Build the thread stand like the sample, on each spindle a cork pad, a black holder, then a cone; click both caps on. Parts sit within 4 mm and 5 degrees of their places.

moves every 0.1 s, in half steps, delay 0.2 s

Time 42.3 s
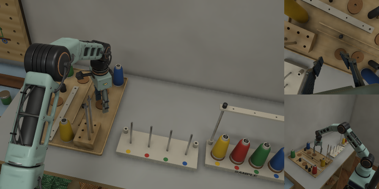C546 R467740467500600500451500587070e446627394

R495512534500482500500
R498520524500486500500
R497522514500492500500
R497514508
hold
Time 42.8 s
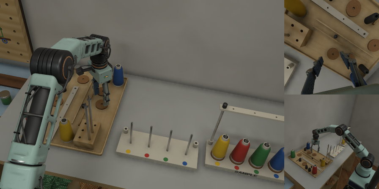C546 R465742476500600499438501578070e447635400

R500500500
hold
R500502500
R502510500
R502520500
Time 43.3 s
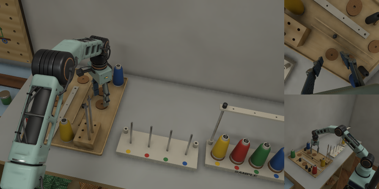C546 R465743477500600499437500578070e447636400

R502526502
R500526502
R500522500
R500516500
R500510500
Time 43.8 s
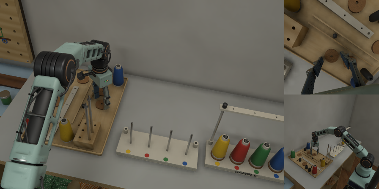C546 R465749477500600499437501578070e447639401

R500506500
hold
hold
R500500500500500500479
hold
hold
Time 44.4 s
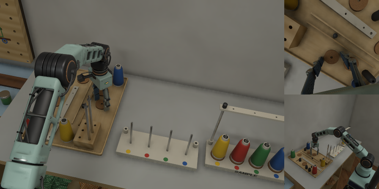C546 R465751477500600499437500578070e447640402

hold
hold
hold
hold
hold
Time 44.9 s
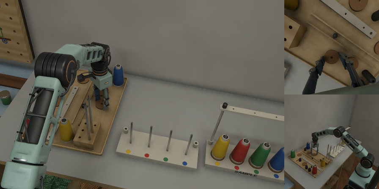C546 R465751477500600499437500578057e447640402

R502478498
R506454497
R523436486
R542432473500502500500
R559438463
R568450458500502500500
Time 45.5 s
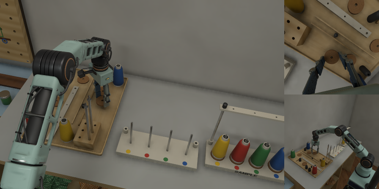C546 R467743476500600500437500578057e448635399

R576460454
R582462451498504500500
R587462447
R587462447500502500500
R589462447500504500500
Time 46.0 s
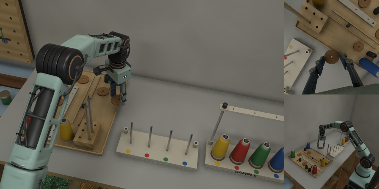C546 R487729464500600500439500579057e456624390

R587462447
R589462447498502500500
R589462445500502500500
R587462445500504500500
R585464447
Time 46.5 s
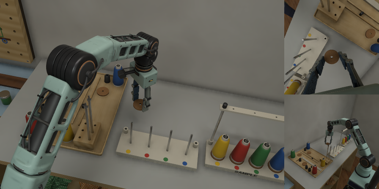C546 R511718450500600500441500581057e465619381

R589464447498504500500
R589464447
R589462447500504500500
R585464449
R585466449500502498500
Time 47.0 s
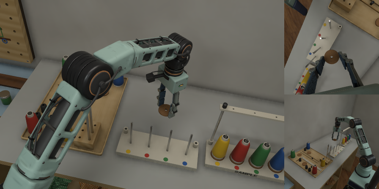C546 R535708436499600500444500583057e475619375

R580476451500502500500
R576492454500504500500
R568512460
R540526475
R517528491
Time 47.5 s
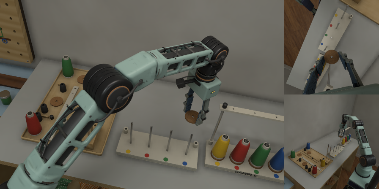C546 R558701422499600500446500584057e488624370

R504518498
R500506500
hold
hold
R487502491
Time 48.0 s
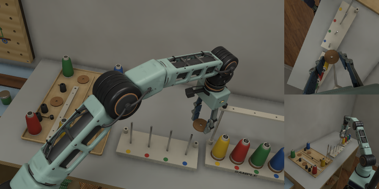C546 R563706419500600500446500584057e491627370

R473508482
R466514475
R472522478
R483530487
R492530495
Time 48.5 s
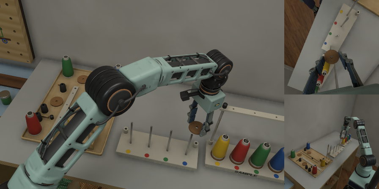C546 R559708415500600500446500584057e487621367

R498526500
R498518500
R500508500
R500502502
hold
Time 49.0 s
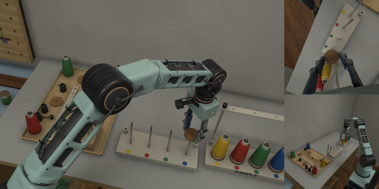C546 R556715414500600500446500584057e486620367

hold
R500516500
R502534500
R502546502
R500552502
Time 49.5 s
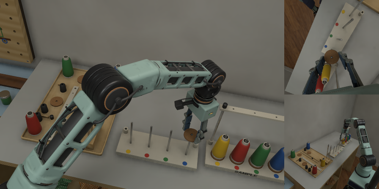C546 R556717414500600500446500584057e487622368

R498560500
R500566500
R500568500
R500568500
R500556500
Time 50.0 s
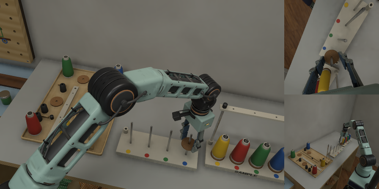C546 R557733414500600500446500584057e490627371

R500542500
R500528500
R500522500500500500510
R500510500500500500509
R500502500
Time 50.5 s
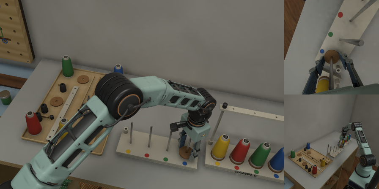C546 R556745414500600500446500584057e492632373

hold
hold
hold
R500478500
R500454500
R496426502
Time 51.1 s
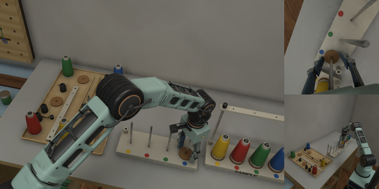C546 R556747414500600500446500584066e493632373

R492408503
R485398507
R479398510500502500500
R469404515
R456408520498502500500
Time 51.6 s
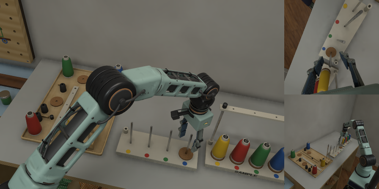C546 R555726415500600500446500584066e487623369

R441420527498504502500
R429436532
R417456537500504500500
R408470542500504500500
R406484544500504500500
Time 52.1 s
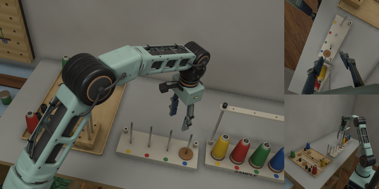C546 R541703421500600500449500586066e475612367

R406496544500504502500
R404504544500506502500
R404508544500506500503
R404514544498504500503
R406520542500504502500
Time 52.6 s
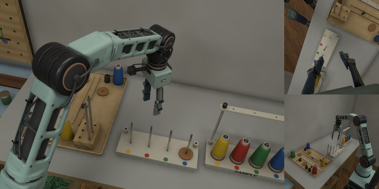C546 R515699432500600500453500588066e461606366

R408526542500504502500
R408530540500504500500
R408532542500506500500
R408534542
R412534541500504500500
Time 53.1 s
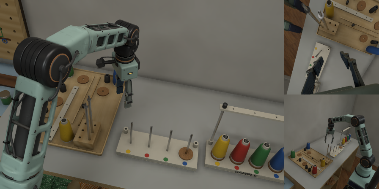C546 R489705444500600500457501590069e452606370

R410536543500506500500
R410534543
R406536542502504502500
R408536542502504500500
R410534543502504500500
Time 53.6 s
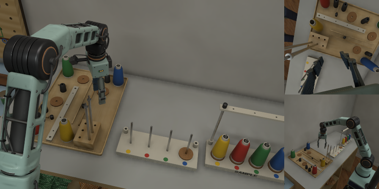C546 R464714455501600499461501592069e443610378

R408534542500506500500
R412534541
R410536541502504500500
R412534541502504500500
R419536537502504502500
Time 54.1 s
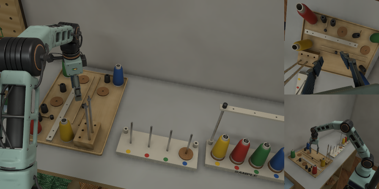C546 R439724466501600499465501594069e433618387

R425544536502504502500
R439552529502504500500
R450558522
R471550514
R487534507
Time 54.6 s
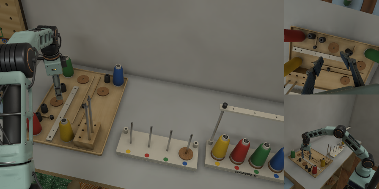C546 R418735476500600500469501595069e423630396

R498516502
hold
hold
hold
hold
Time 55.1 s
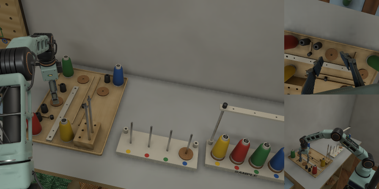C546 R413743478500600500469500595069e421635399

R502510500
R502520500
R500528500
R500528498
R500522498
